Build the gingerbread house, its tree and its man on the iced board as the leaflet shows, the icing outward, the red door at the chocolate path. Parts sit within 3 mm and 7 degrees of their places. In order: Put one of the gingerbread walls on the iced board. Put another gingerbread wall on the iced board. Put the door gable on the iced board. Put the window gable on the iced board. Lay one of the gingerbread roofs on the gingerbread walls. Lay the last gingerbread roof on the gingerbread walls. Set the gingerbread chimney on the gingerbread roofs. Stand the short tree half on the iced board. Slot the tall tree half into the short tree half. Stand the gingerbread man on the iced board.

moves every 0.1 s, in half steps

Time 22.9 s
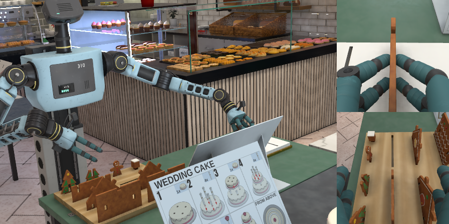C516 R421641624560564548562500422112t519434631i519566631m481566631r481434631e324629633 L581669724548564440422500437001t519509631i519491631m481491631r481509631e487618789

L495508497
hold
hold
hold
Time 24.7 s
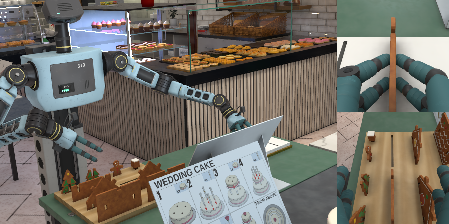C516 R421641624560564548562500422112t519434631i519566631m481566631r481434631e324629633 L581675723549563440422500437001t519509631i519491631m481491631r481509631e486622786

hold
R489522494t500511500i500490500m500490500r500511500 Lt500494497i500511495m500510496r500490496
R480550487t500512500i500488500m500488500r500512500 Lt500499500i500501500m500501500r500499500
R470582481t500511500i500489500m500489500r500511500 Lt500502500i500498500m500498500r500502500
R466600478t500511499i500490499m500490499r500510499 Lt500504500i500496500m500496500r500504500
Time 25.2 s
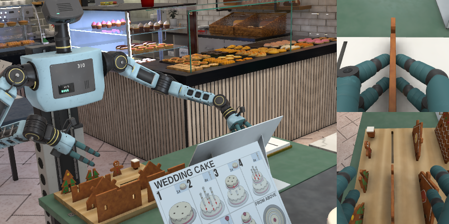C516 R419647622560564548562500422094t519446631i519555632m481555632r481445632e322630635 L581675723549563440422500437004t519510631i519490631m481490631r481510631e486622786

R473602484t500511500i500489500m500489500r500511500 Lt500508500i500493500m500493500r500507500
R483590493500500500500t500511500i500489500m500489500r500511500 Li500493500m500493500r500508500
R492562499t500512500i500488500m500488500r500512500 Li500495500m500495500r500505500
Rt500512500i500489500m500489500r500511500 L496494503t500504500i500495500m500495500r500504500
